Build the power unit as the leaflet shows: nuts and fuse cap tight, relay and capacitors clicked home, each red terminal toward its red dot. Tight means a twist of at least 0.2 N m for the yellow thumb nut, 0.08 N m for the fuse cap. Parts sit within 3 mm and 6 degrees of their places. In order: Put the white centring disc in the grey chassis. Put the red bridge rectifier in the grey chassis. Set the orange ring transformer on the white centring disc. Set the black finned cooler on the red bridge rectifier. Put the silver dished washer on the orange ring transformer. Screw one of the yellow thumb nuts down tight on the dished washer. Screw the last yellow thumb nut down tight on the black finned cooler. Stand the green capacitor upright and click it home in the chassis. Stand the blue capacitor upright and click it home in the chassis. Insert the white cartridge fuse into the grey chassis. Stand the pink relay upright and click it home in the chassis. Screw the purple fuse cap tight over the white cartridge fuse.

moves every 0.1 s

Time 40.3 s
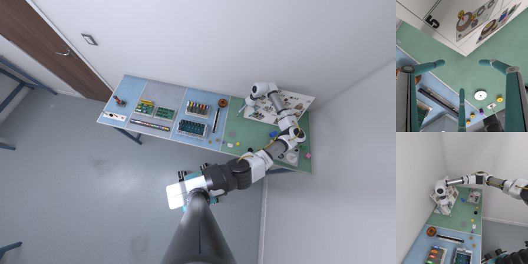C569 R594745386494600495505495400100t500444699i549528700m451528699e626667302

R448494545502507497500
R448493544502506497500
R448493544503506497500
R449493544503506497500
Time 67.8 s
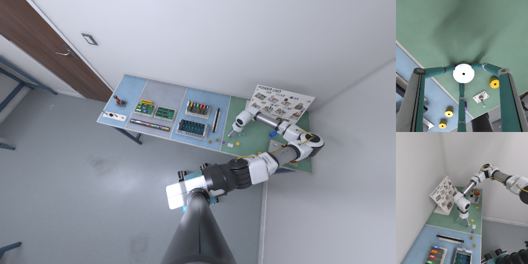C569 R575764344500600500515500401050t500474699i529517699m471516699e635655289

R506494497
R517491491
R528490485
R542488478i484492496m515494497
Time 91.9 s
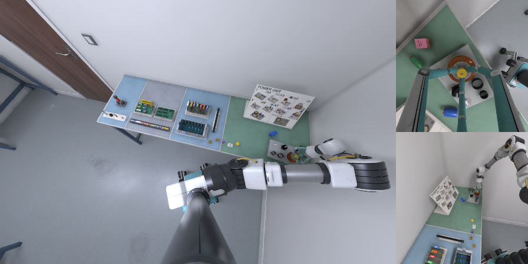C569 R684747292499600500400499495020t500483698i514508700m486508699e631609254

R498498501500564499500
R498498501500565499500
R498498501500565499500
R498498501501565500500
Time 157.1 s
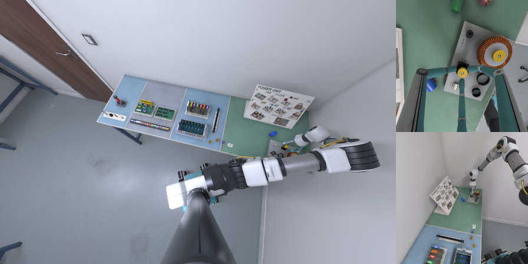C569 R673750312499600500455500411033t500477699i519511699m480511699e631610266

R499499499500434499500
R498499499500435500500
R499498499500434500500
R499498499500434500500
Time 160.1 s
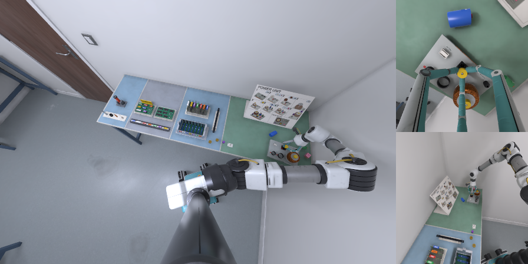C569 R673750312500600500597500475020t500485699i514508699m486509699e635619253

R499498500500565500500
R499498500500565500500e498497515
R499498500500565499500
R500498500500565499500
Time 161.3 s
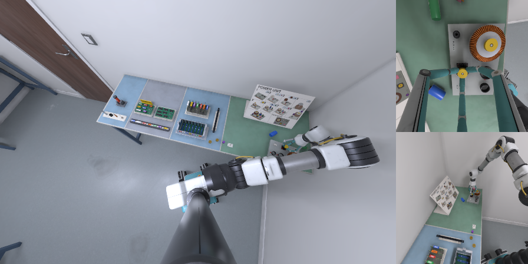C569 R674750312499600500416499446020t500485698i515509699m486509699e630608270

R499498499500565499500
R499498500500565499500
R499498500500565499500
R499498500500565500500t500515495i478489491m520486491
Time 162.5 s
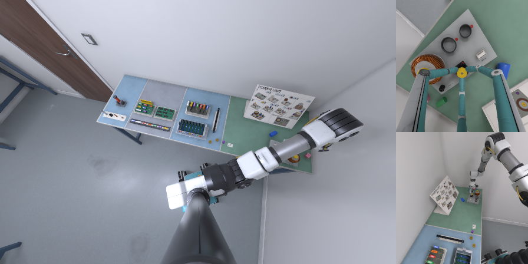C569 R674750312500600500499500600021t500483699i515508699m486508699e620604292

R499499500500464500500t500499500i502502500m499501500
R499499499501444500500t500499500i502502500m498501500
R499499499501437500500t500498500m497502500
R499499499500435500500t500499499
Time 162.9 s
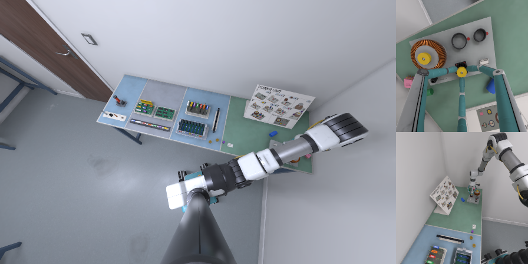C569 R674750312500600501452499588028t500480699i518510699m483510699e623604286

R499499499500435500500i501501500m499501500
R499498499500435499500t500499500m499501500
R499499498500436500500i501501500
R499499499500436500500t500498501m498500500
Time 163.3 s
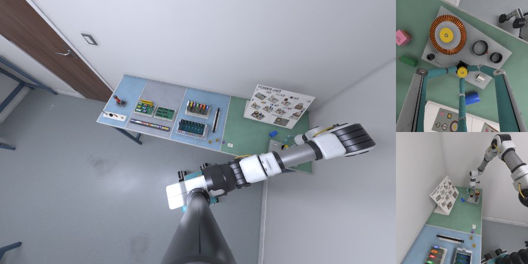C569 R674750312500600501404499529031t500478699i519510699m481511699e626605278

R499499499499436500500i500501500
R499498499500435500500
R499498499500435500500
R499498499500435500500
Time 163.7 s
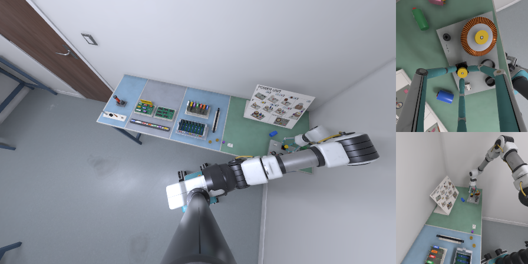C569 R674750312499600500411499454033t500477699i519511699m480511699e629608271

R499499499500439500500
R498499500500457500500
hold
hold
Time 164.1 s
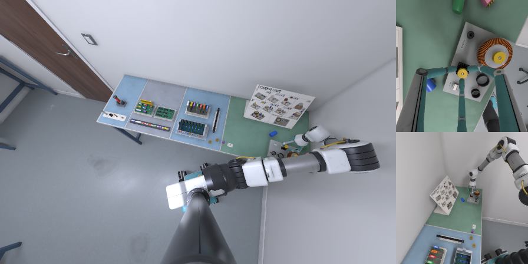C569 R674750312499600500450499413033t500477699i519511699m480511699e631610266

Rt500503500i498499500m502499500
Rt500505500i496498500m504498500
hold
Rt500505500i496498500m504498500
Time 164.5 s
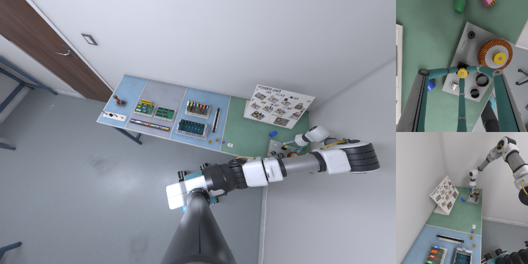C569 R674750312499600500451499413025t500482699i517510699m483509699e631610266

Rt500505500i496498500m504498500
Rt500505500i501500500m500501500
Rt500505498i492495497m507496497
R499499499t500511496i484490494m515491494
Ri483490494m516490494
Rt500511496i484492494m515491495
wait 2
R499498499500505500500m514491495
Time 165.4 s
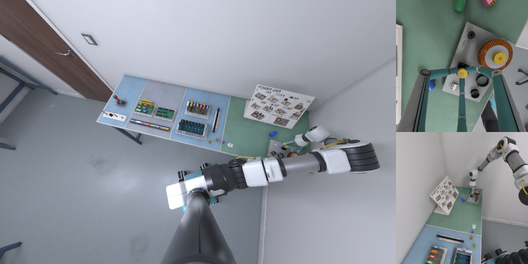C569 R674750312499600500451499413021t500485699i515509699m485509699e631610266

R499498499500514500500
R499498499500522499500
R499498499500527499500
R499498499500528500500
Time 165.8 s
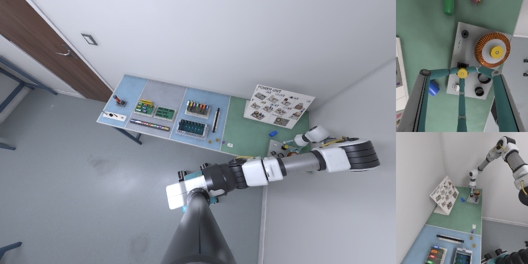C569 R674750312500600499434499425021t500485699i515509699m485508699e630609268

R499498499500528500500
R499498499500528500500
R499498499500528500500
R499498499500528500500
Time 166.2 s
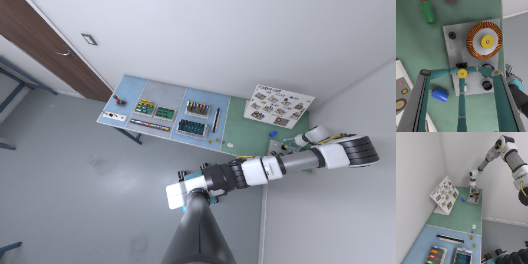C569 R674750312499600499413499452021t500485699i515509699m485509699e629608271

R499498499500528500500
R499498499500528499500
R499498499500528499500
R499498499500528499500
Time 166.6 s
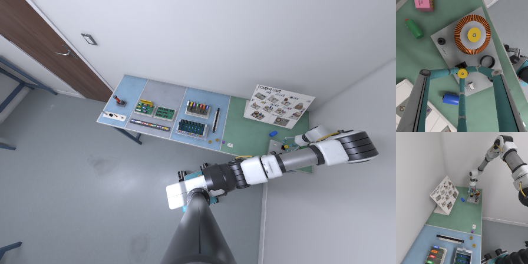C569 R674750312499600500401499483021t500485699i515508699m485509699e628607274

R499498499501528500500t500512496i481493494m516489494
R498498499501528500500t500514495i479492492m518488492
R498498499500528500500t500515495i476491491m520487492
R498498499500528500500
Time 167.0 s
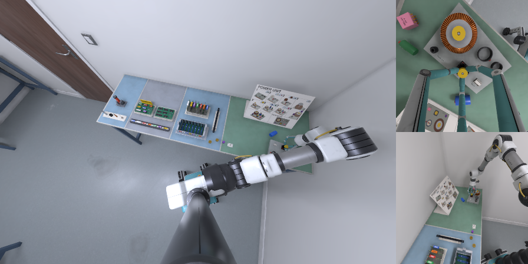C569 R674750312500600500401499516020t500485699i516508699m486508699e626606277

R498498499500529500500i475492491m519487492
R498498498500529500500i475493491
R498498498500528500500
R497498499500528500500
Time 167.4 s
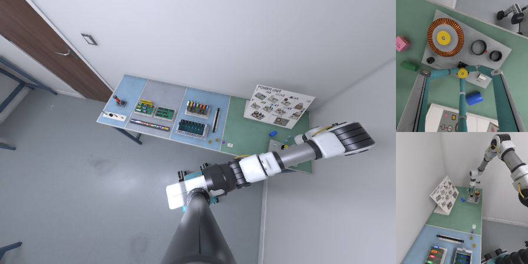C569 R674750312499600500411499545020t500485699i516507699m486509699e625605280

R497498499500528500500i474495491m518484492
R498498499500528500500i473498491
R498498499500528500500i473499491m517482491
R498498500500525500500
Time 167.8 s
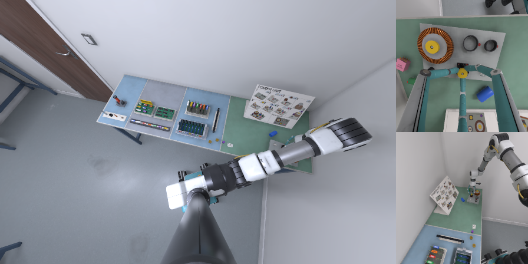C569 R674750311499600500433500574020t500485699i516505699m487511699e623604284

R498498500500519500500i473500491m517481491
R498498500500514500500
R498498500501511500500i473499491m515480491
R498498500501510499500
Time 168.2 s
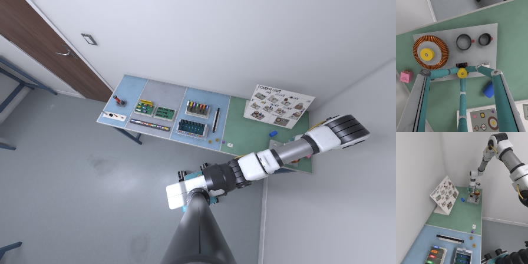C569 R674750311499600500449500586020t500485699i515508699m487510699e622604286

R498498500500510499500
R498498500500510500500m514479491
R498498500500510500500
R498498499500510500500
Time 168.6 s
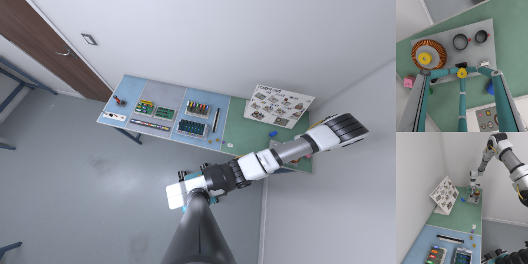C569 R674750311500600500459500591020t500484699i514508699m487510699e622603287

R499498499500499500500
Ri475497491m514478491
hold
hold
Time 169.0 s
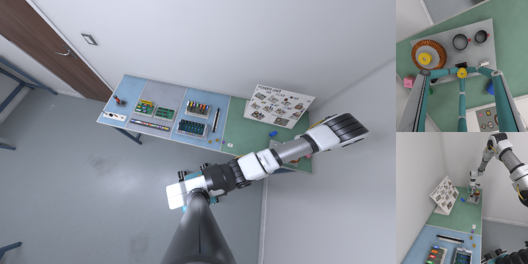C569 R674750312500600500458500591020t500484699i514509699m486509699e622603287

hold
R499498499500504500500
R499498499500507500500
hold
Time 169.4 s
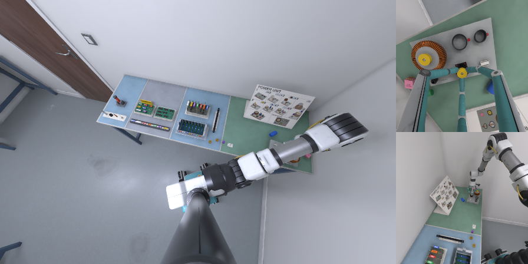C569 R674750311500600500462500592020t500484699i514509699m486508699e622604287

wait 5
R499498498
Rt501516494i476495491m514479491
hold
hold
Rt500508497i487498496m508490496
Rt500500501i499500500m501500500
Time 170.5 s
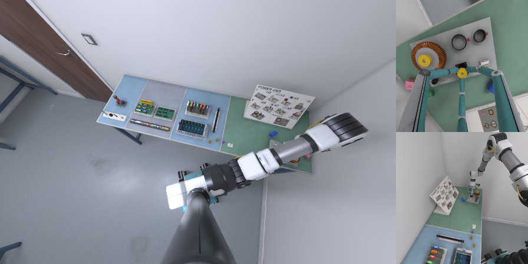C569 R674750311500600500463500593021t500484699i515509699m485509699e622603287

Rt500499500i501500500m499500500
Rt500498500i501501500m498500500
Rt500498500i501502500
Rt500497500i501502500m498500500
Rt500495500i504503500m495502500
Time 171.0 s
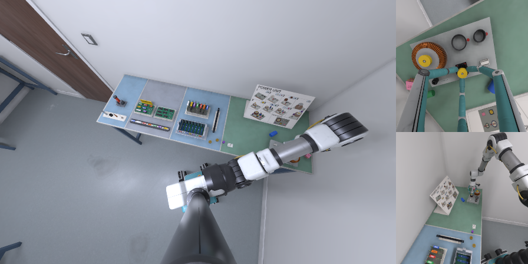C569 R674750311500600500463500593026t500481699i517510699m483510699e622603287

Rt500495500
Rm497501500
hold
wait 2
R502489499501503499500
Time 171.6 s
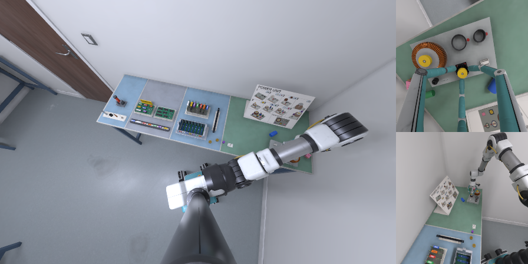C569 R674750311500600500463500593036t500476699i521512699m479512699e622603288

R506481499501506499500t500496500i503501500m498502500
R517480499501513498500t500495500i504502500m497502500
R528487500502521497500
R542496500503531495500
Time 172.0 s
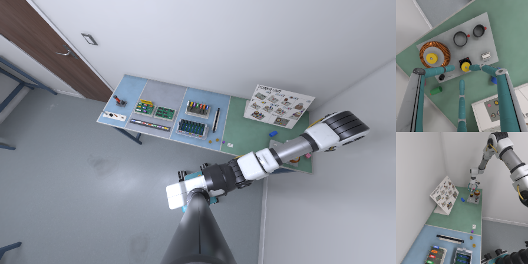C569 R679745311502600501476499597043t500472699i524514700m476514699e621602288

R553502500504539494500
R560504499504544493500
R562505500504545493500
R561504500505545493500
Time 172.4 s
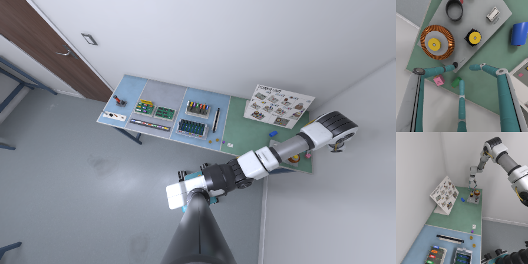C569 R699746312510600502525495597044t500471699i525514700m476514699e624612293

R558505501505544493500
R550507500504538494500
R541510500503531495500
R527515500502521496500
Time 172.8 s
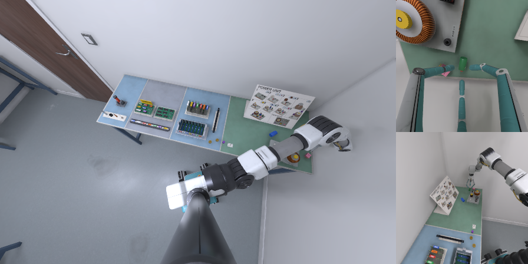C569 R718749312517599500565489575044t500471699i525514700m476514699e628627296

R514518499502512497500
R504514498501505498500
hold
hold
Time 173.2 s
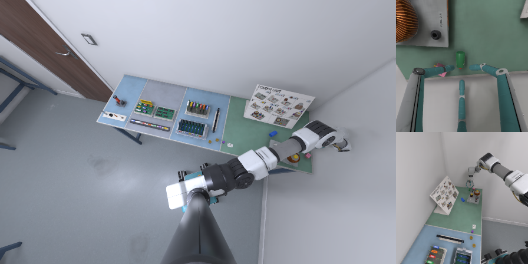C569 R722755312519598499573486567044t500471699i525514700m476514699e630634295

hold
hold
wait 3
R496498499
hold
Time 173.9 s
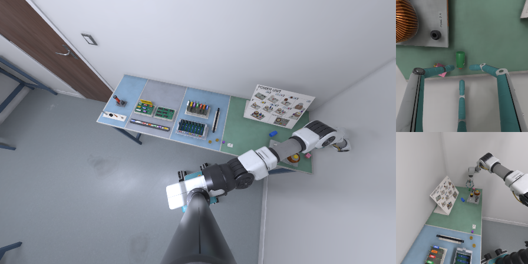C569 R722755312519598499573486567044t500471699i525514700m476514699e630634295

hold
R497499498
hold
R498501497
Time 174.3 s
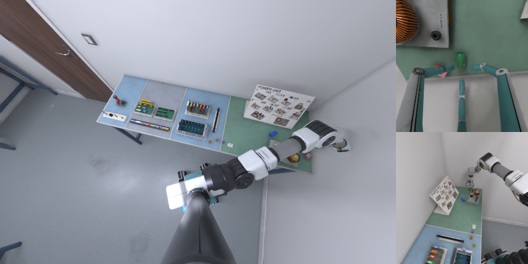C569 R722755312519598499573486567044t500471699i525514700m476514699e630634295

R498506496501501500500
R498511495
R498515496
R498514498
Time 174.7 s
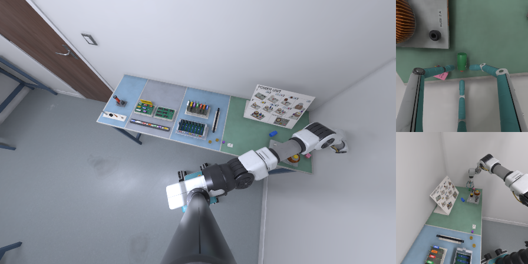C569 R722759311519598500573486566044t500471699i525514700m476514699e631636293

R497512499500500500500
R497507498
hold
hold
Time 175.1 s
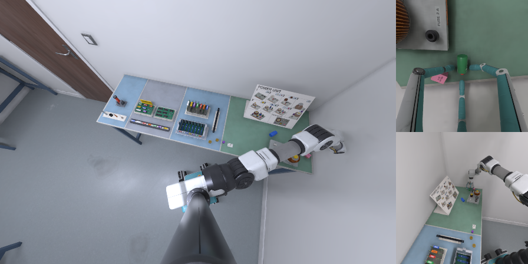C569 R723762311519598500573486566044t500471699i525514700m476514699e632639292

hold
Rt500505500i495497500m505497500
Rt500510500i491495500m509495500
Rt500501500i498499500m502499500
Rt500501500i498499500m502499500
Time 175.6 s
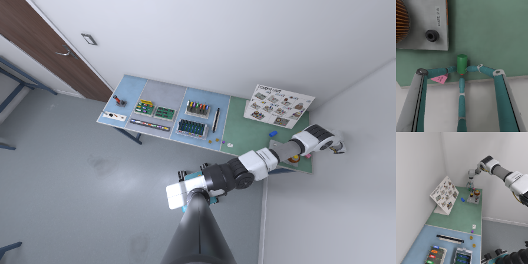C569 R723762311519598500573486566033t500477699i519511700m481511699e632639292

Rt500503500i497498500m502499500
Rt500502500i497498500m502499500
Rt500501500m502499500
Rt500501500i498498499m502499500
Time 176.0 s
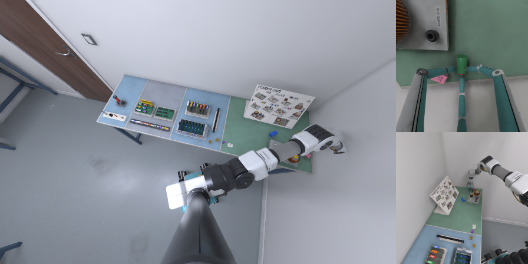C569 R723762311519598500573486566028t500478699i517510700m483510699e632639292

R497496499
R497493499
R497488499
R497484499
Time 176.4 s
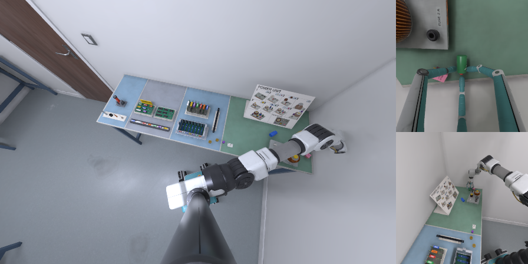C569 R723760311519598500573486566026t500479700i517510699m485509699e631638293

R497481499
R497481499
R497484499
hold
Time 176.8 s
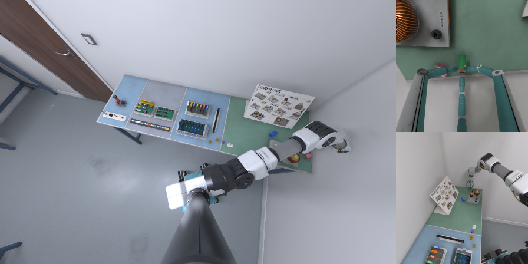C569 R723755311519598500573486566026t500479700i517510699m485509699e630634294

Ri499499500
R497497498
hold
hold
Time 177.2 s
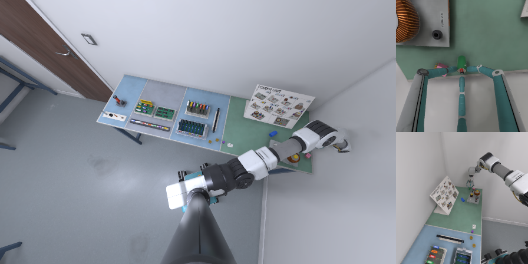C569 R722754311519598500573486566026t500479700i517510700m485509699e630633294

hold
R496496497496501497500
R495495496493501494500
R495496496493501493500
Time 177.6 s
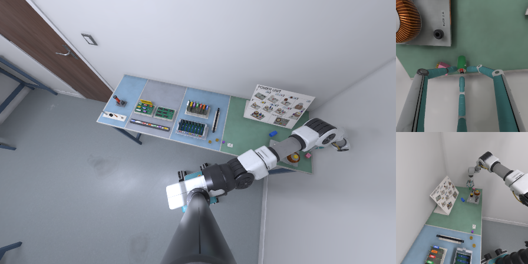C569 R722754310522598496574486566026t500479700i517510700m485509699e628632297

R495499497495501495500
R497503497
R498505498
R496504498
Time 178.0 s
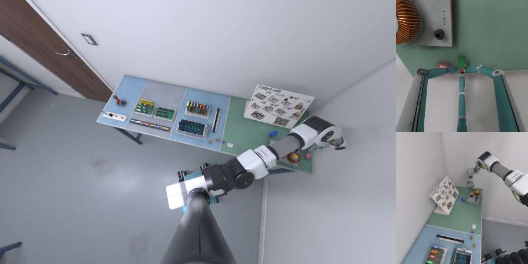C569 R722755309526596491574486566026t500479700i517510700m485509699e627631299

R494501500
R491499501
R490499502
R490500501
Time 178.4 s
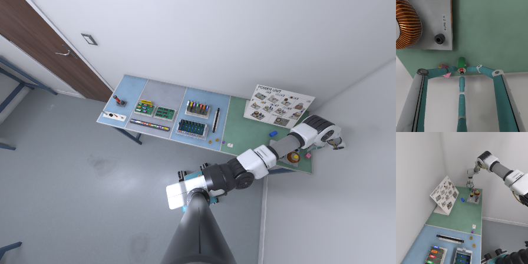C569 R720755310526596491574486566026t500479700i517510700m485509699e627630299

R491501501
hold
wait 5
Rt500501500i499500500
Rt500499500i501501500m499501500
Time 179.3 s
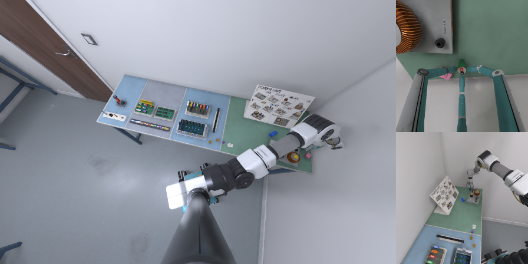C569 R719756310526596491574486566026t500479700i516511700m485509699e626629300

Rt500498500i502501500m498501500
Rt500497500i503501500m497502500
Rt500496500i505502500m495503500
Rm495503500
Rt500499500
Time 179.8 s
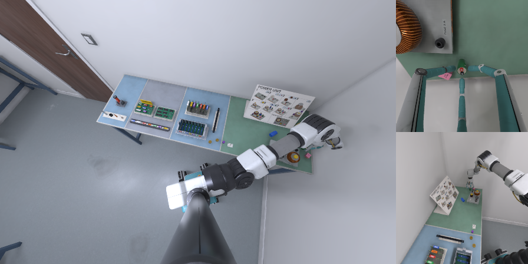C569 R719756310526596491574486566037t500475700i521513700m480512699e626629300

Ri501500500
hold
R498498499501500504500
R498499499504500512500
R497500498506501518500
